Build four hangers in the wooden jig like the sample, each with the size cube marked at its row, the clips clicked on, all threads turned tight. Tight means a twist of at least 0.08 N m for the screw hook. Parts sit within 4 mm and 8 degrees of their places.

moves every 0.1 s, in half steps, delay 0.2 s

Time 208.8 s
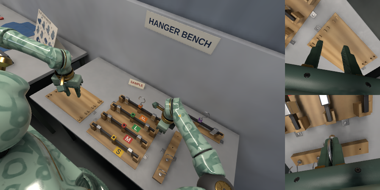C550 R541654326500600499555501583003e559592257 L430634353500600499400500504040e360573369

R403480563
R406484560
R412490558
R424500549
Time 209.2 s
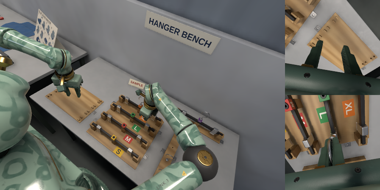C550 R521650340500600499555501584003e551590275 L430634353500600499400500504040e360573369

R443510536501498502500
R467514522
R488508508
R498504501
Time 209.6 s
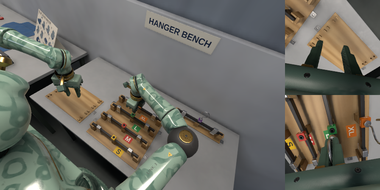C550 R508652348499600499554501584003e543591286 L430635353500600499400500504040e360573369

hold
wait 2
R501500497
R501504497500502500500
R501510497
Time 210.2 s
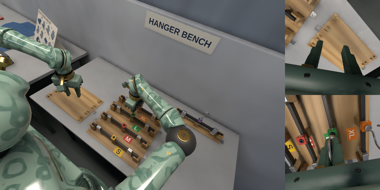C550 R508653349499600500554501584003e543592286 L430635353500600499400500504040e359573369

R502512499
R500510500
R499508498
R499508498
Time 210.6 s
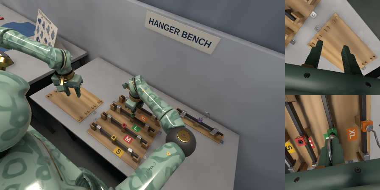C550 R508655349499600499555501584003e543593286 L430635353500600499400500504040e360573369

R499506498
hold
hold
R500500500499544498500
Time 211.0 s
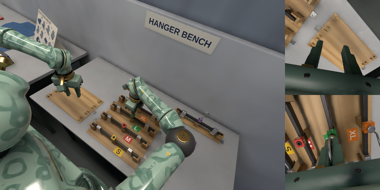C550 R508656348499600500555501584003e543594286 L430634353500600499400500504040e360573369

R500500500499590498500
R500500500500608500500
R500500500499610498500
R500500500499610498500
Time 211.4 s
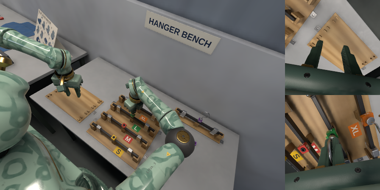C550 R508656348499600499585501553003e543596286 L430634353500600499400500504040e360573369

R500500500501610497500
R500500500501610497500
R500500500502608499500
R500500500500608500500
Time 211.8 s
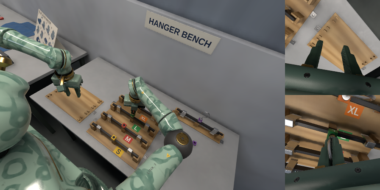C550 R508656348499600499597501474003e543600286 L430634353500600499400500504040e359573369

R500500500500610500500e498530501
R498500501500610500500
R500500500502608499500
R500500500502608499500
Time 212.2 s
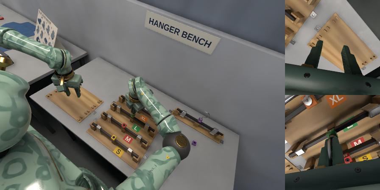C550 R508657348499600499547500412003e543606286 L430635353500600499400500504040e359573369

R500500500500610500500
R500500500500610500500
R500500500500594500540e497512499
R499500498500514500540
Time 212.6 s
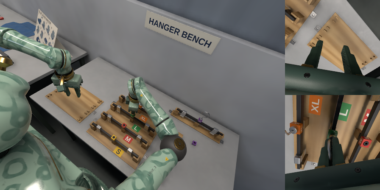C550 R508657349500600499467499405003e542611286 L430634353500600499400500504040e359573369

R499500498500428500540
R499498498500388500513
R499498498500380500500
R499498498500380500500
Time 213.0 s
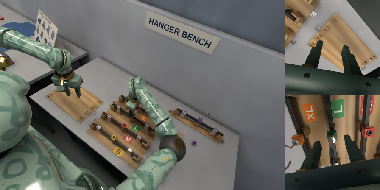C550 R508657349500600499475499403056e543607286 L430634353500600499400500504040e360573369

R500498500500380500500
R500498500500380500500
R500498500500382500500
R500498500500382500500
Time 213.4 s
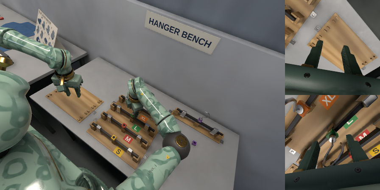C550 R508657349500600499561500421056e543601286 L430635353500600499400500504040e360573369

R501498497500380500500
R499498498500380500500
R500498500500398500460
R500500500500480500460e500504500
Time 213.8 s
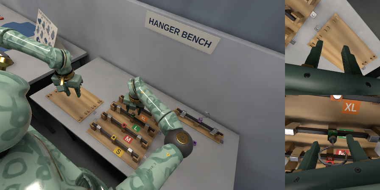C550 R508657348500600500600500498056e543596286 L430635353500600499400500504040e360573369

R499500498500568500460
R499500498500612500492
R500500500500620500495
R500500500500620500500
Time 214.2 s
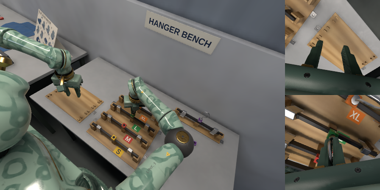C550 R508657348500600499600500493003e543598286 L430634353500600499400500504040e360573369

R499500498500620500500
R499500498500620500500
R497500499500620500500
R497500499500620500500e496534499
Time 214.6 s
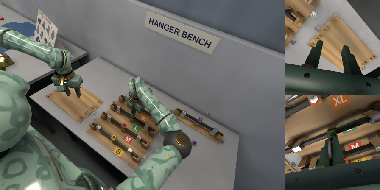C550 R508657349499600499557500418003e543603286 L430635353500600499400500504040e360573369

R500500500500618500500
R500502500500618500500
R497500499501604502540
R497500499501520502540
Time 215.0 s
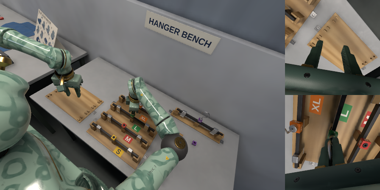C550 R508657349500600499471499404003e542609286 L430634353500600499400500504040e359573369

R500500500503430501540
R500498500502388499517
R499498498500380500500
R499498498500380500500
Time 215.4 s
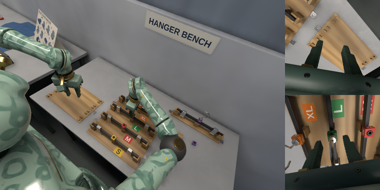C550 R508657349499600500476500403056e543607286 L430635353500600499400500504040e360573369

R502498499500382500500
R500498500500382500500
R500498500500388500500
R499498498500430500500
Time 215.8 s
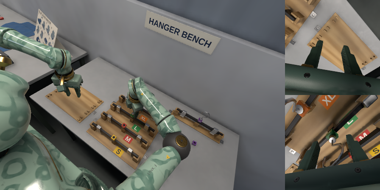C550 R508657349499600499560500420056e543601286 L430634353500600499400500504040e360573369

R499498498500476500500
hold
R500500500
R500500500500492500500e500508500
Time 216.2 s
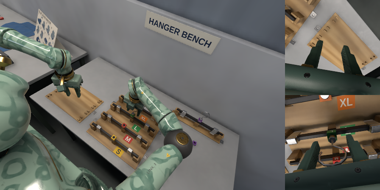C550 R508657349499600499588500453056e543599286 L430634353500600499400500504040e360573369

R499500498500450500500
R499498498500406500500
R500498500500386500500
R500498500500398500460
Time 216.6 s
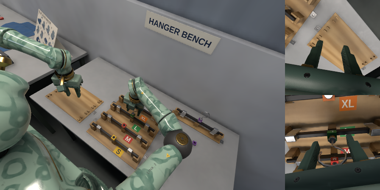C550 R508657349499600499597500476056e543598286 L430635353500600499400500504040e360573369

R499500498500480500460
R499500498500568500460
R499500498500612500500
R500500500500620500500
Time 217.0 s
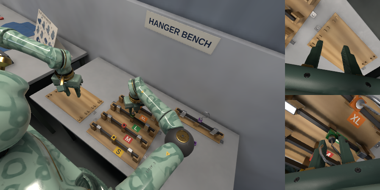C550 R508657348500600499599501514016e543596286 L430634353500600499400500504040e360573369

R500500500500620500500
R500500500502620499500e500530500
R500500500502620499500
R500500500500620500500
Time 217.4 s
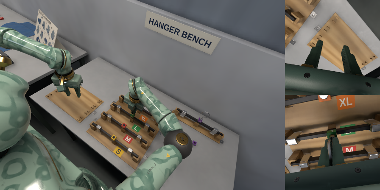C550 R508657348499600499574500432003e543602286 L430634353500600499400500504040e360573369

R500500500500620500500
R500500500500618500500
R500500500500618500500
R499500498502604499540
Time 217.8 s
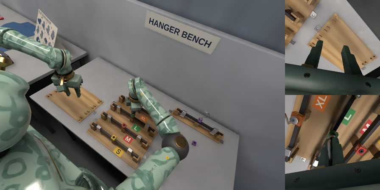C550 R508657349500600499493499400003e543607286 L430634353500600499400500504040e359573369

R499500498503520501540
R499500498501430502540
R500498500500388500514e503478501
R500498500500380500500
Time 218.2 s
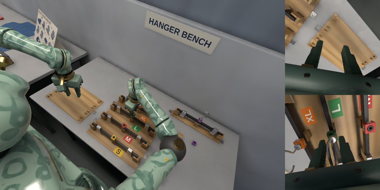C550 R508657348499600500456499410046e543608286 L430634353500600499400500504040e360573369

R499498498500380500500
R499498498500382500500
R499498498500382500500
R500498500500380500500
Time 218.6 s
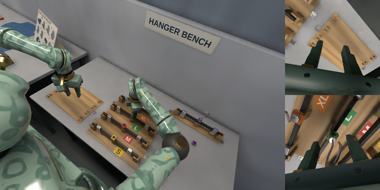C550 R508657348499600499542500409056e543603286 L430634353500600499400500504040e360573369

R500498500500380500500
R500498500500380500500
R499500498500382500500
R499500498500398500460
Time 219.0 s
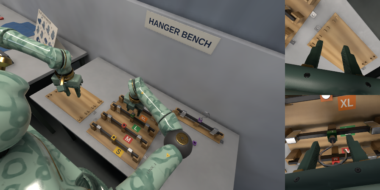C550 R508657349499600499597500476056e543597286 L430635353500600499400500504040e360573369

R500500500500480500460e500504500
R500498500502568499460
R499500498500612500479
R499500498500620500500
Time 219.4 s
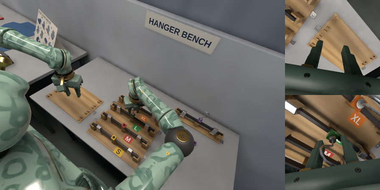C550 R508657349500600499599501515011e543597286 L430634353500600499400500504040e359573369

R499500498500620500500
R499500498500620500500
R500500500500620500500
R500500500500620500500
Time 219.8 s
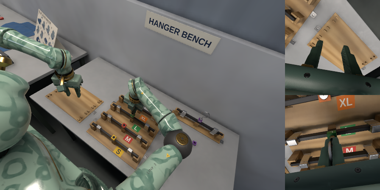C550 R508657348499600499574500432003e543601286 L430634353500600499400500504040e360573369

R497500499500620500500e496532501
R497500499499618498500
R499502498500618500500
R500502500500604500540
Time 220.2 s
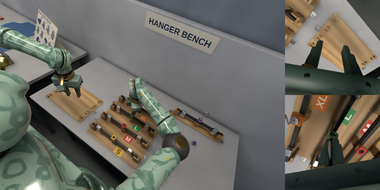C550 R508657349499600500493500400003e543608286 L430635353500600499400500504040e360573369

R500500500499520498540
R500500500499430498540
R499498498500388500513
R499498498500382500500
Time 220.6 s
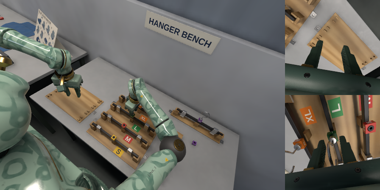C550 R508658349500600500456500410046e543608286 L430635353500600499400500504040e359573369

R500498500500380500500
R500498500500380500500
R499498498500380500500e502480499
R499498498500388500500
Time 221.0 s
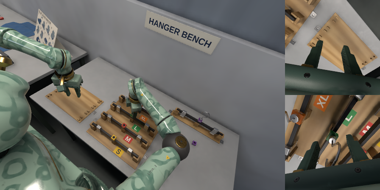C550 R508658349499600500542500409056e543602286 L430634353500600499400500504040e360573369

R500498500500430500500
hold
hold
hold
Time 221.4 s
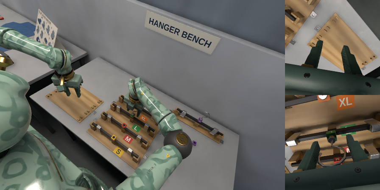C550 R508658349499600499588500452056e543600286 L430634353500600499400500504040e360573369

R499498498500450500500
R499498498500400500500
R500498500500382500500
R502500499500398500460
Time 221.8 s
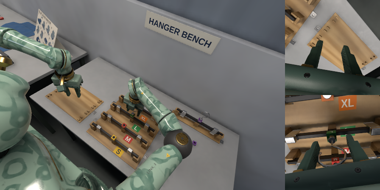C550 R508657349499600499597500476056e543597286 L430634353500600499400500504040e360573369

R502500499500480500460
R499498498502570499460
R499500498500612500482
R499500498500620500500e502530499
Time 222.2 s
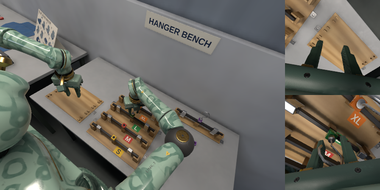C550 R508658349500600499599501515016e543596286 L430634353500600499400500504040e360573369

R500500500500620500500
R500500500500620500500
R500500500500620500500
R497502499500618500500
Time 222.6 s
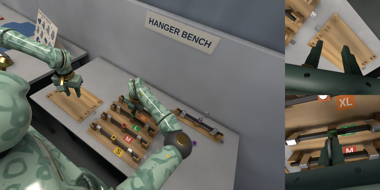C550 R508658349499600499573500432003e543602286 L430635353500600499400500504040e359573369

R497502499500618500500
R499502498501620502500
R499502498501620502500
R500502500503602501540
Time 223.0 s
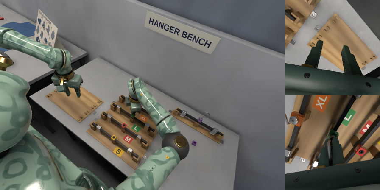C550 R508658349500600499493499400003e543607286 L430634353500600499400500504040e359573369

R500500500501520502540
R500500500501432502540
R498498501501388502520
R497498499501380502500e504480499
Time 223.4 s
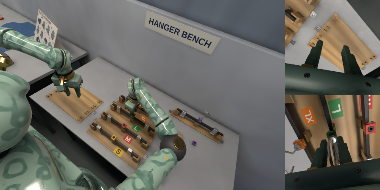C550 R508658349500600499455499411043e543608286 L430635353500600499400500504040e360573369

R499498498500380500500
R501498497500380500500
R500498500500380500500
R500500500500382500500
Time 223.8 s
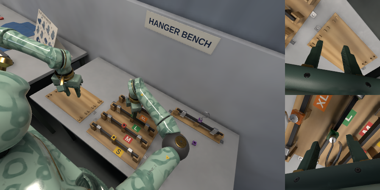C550 R508658349500600499542499409056e543603286 L430634353500600499400500504040e360573369

R500498500500382500500
R499498498500380500500
R499498498500380500500
R500498500500398500460
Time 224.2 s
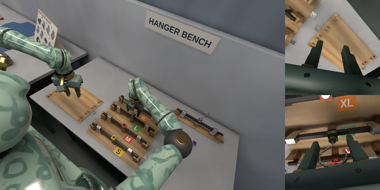C550 R508658349500600499597500475056e543597286 L430635353500600499400500504040e360573369

R500498500500480500460
R499500498500568500460
R499502498501612502479e503530497
R500500500501620502500
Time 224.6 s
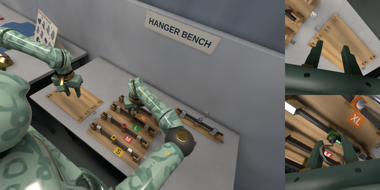C550 R508658349500600499599500515011e543596286 L430634353500600499400500504040e360573369

R500500500500620500500
R499500498500620500500
R499500498500620500500
R499500498500620500500
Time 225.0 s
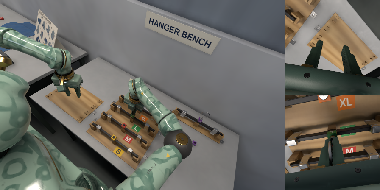C550 R508658349499600499574500432003e543602286 L430634353500600499400500504040e360573369

R498502501500620500500
R498502501499620498500
R499502498499618498500e494534502
R499502498499602498540
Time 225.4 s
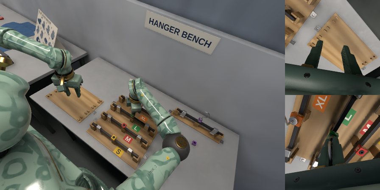C550 R508658349499600500493500400003e543607286 L430634353500600499400500504040e360573369

R499500498499520498540
R500500500499432498540
R500498500500388500517
R499498498500380500500
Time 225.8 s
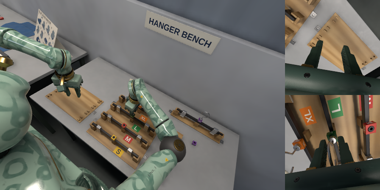C550 R508658349499600500455500410043e543609286 L430635353500600499400500504040e360573369

R502498499500380500500
R500498500500380500500
R499498498500380500500
R499498498500390500500
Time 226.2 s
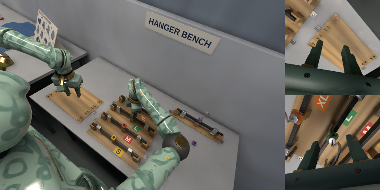C550 R508658349499600499542500409056e543603286 L430634353500600499400500504040e360573369

R500498500500432500500
R500498500500474500500
hold
hold
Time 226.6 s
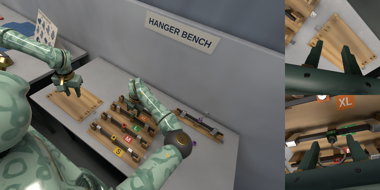C550 R508658349499600499588500452056e543599286 L430634353500600499400500504040e360573369

R499500498500452500500
R499500498500402500500
R500498500502382499500
R500498500502398499460
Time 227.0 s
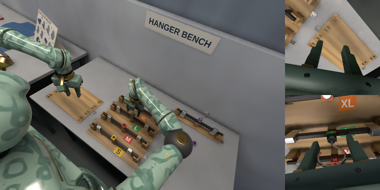C550 R508658348499600499597501476056e543597286 L430634353500600499400500504040e360573369

R499498498500480500460
R499500498500568500460e500520500
R499500498500612500479
R500500500500620500500
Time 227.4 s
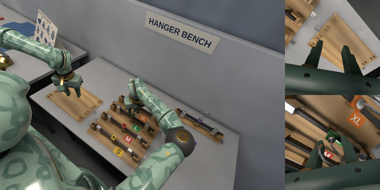C550 R508658349500600500599500515016e543597286 L430634353500600499400500504040e359573369

R500500500500620500500
R499500498500620500500
R499500498500620500500
R498500501500620500500
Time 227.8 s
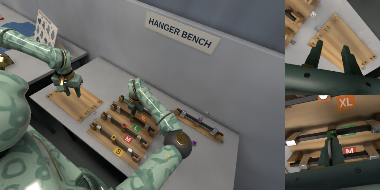C550 R508658349499600500574500432003e543602286 L430635353500600499400500504040e360573369

R498500501500620500500
R499500498500620500500
R499502498500618500500
R499502498501602502540
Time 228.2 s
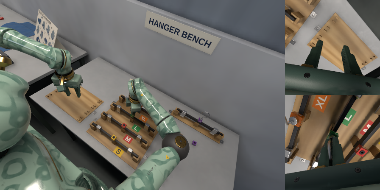C550 R508658349500600499493499400003e543607286 L430634353500600499400500504040e360573369

R498500501501524502540e498514501
R500500500500440500540
R500498500500398500517
R499498498500390500500
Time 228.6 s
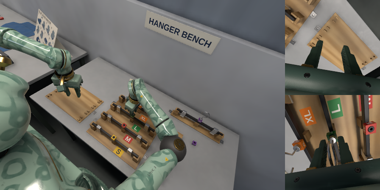C550 R508659349499600499453499411047e542609286 L430635353500600499400500504040e360573369

R499498498500390500500
R499498498500390500500
R500498500500390500500
R500498500500390500500
